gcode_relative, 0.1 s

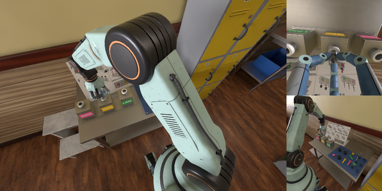R 469 287 156, 2 0 -100, 44 90 1, 15, tips 0 -17 144, 12 7 144, -13 7 144. Base. Head -21 57. Camera 38 184 703, 51 -20 -84, -36 -93 0

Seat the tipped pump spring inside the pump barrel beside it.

G91 G1 X0.1 Y0.1 Z-2.0 A0.0 B0.0 C3.2 S0.3
